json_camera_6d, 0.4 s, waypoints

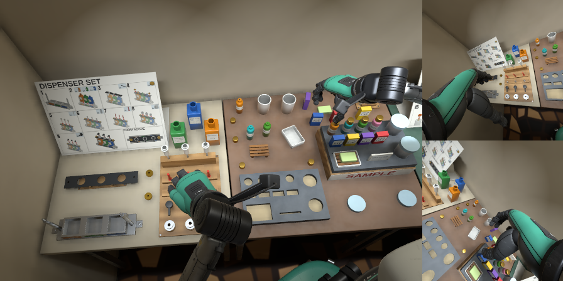R 314 -86 843, 6 50 86, -46 -76 47, 60, tips 15 8 124, 24 81 125, 6 85 125, -10 40 66, -21 39 60. L -16 129 655, 5 50 87, 53 72 -45, 96, tips 15 12 123, 21 -106 124, 4 -106 125, -13 -107 122, -28 -104 102. Base. Camera 1056, -6 -50 -87
{"right": {"position": [0.314, -0.086, 0.843], "rotation": [-0.887, 0.422, -0.186, -0.458, -0.757, 0.467], "gripper": 0.060, "thumb": [0.015, 0.008, 0.124], "index": [0.024, 0.081, 0.125], "middle": [0.006, 0.085, 0.125], "ring": [-0.010, 0.040, 0.066], "little": [-0.021, 0.039, 0.060]}, "left": {"position": [-0.016, 0.129, 0.655], "rotation": [0.844, -0.485, 0.229, 0.534, 0.718, -0.446], "gripper": 0.096, "thumb": [0.015, 0.012, 0.123], "index": [0.021, -0.106, 0.124], "middle": [0.004, -0.106, 0.125], "ring": [-0.013, -0.107, 0.122], "little": [-0.028, -0.104, 0.102]}, "base": [0.000, 0.000, 0.000]}

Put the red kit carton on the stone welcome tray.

{"right": {"position": [0.370, -0.108, 0.930], "rotation": [-0.943, 0.309, -0.120, -0.327, -0.807, 0.492], "gripper": 0.037, "thumb": [0.015, 0.018, 0.124], "index": [0.024, 0.070, 0.125], "middle": [0.006, 0.073, 0.125], "ring": [-0.011, 0.040, 0.067], "little": [-0.021, 0.039, 0.060]}, "left": {"position": [-0.016, 0.128, 0.655], "rotation": [0.844, -0.485, 0.230, 0.534, 0.718, -0.446], "gripper": 0.096, "thumb": [0.015, 0.012, 0.123], "index": [0.021, -0.106, 0.124], "middle": [0.004, -0.106, 0.125], "ring": [-0.013, -0.107, 0.122], "little": [-0.028, -0.104, 0.102]}, "base": [0.000, 0.000, 0.000]}
